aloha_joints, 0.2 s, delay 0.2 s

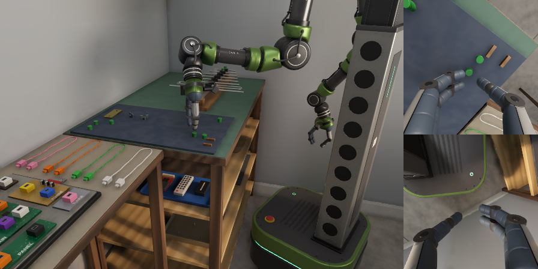R joints 0 -22 57 0 -69 0, 102 -221 554, 12 0 -99, 99 0 12, 30, tips 0 -24 146, 12 23 147, -12 23 147. L joints 48 -2 100 -40 -98 -93, 274 541 859, 1 0 -100, -77 64 0, 21, tips 0 19 145, 12 -19 147, -12 -18 147. Torso joints 705. Base. Camera -360 1245 1260, 59 -69 -42, -76 -65 0
[0.837, -0.034, 1.751, -0.701, -1.704, -1.630, 0.16, 0.000, 0.019, 0.145, 0.012, -0.019, 0.147, -0.012, -0.018, 0.147, -0.001, -0.377, 0.998, -0.001, -1.196, -0.002, 0.24, 0.000, -0.024, 0.146, 0.012, 0.023, 0.147, -0.012, 0.023, 0.147, 0.705, 0.000, 0.000, 0.000]

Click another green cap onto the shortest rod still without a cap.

[0.827, -0.043, 1.713, -0.707, -1.677, -1.594, 0.16, 0.000, 0.019, 0.145, 0.012, -0.018, 0.147, -0.012, -0.018, 0.147, -0.001, -0.378, 0.998, -0.001, -1.196, -0.002, 0.24, 0.000, -0.024, 0.146, 0.012, 0.023, 0.147, -0.012, 0.023, 0.147, 0.705, 0.000, 0.000, 0.000]
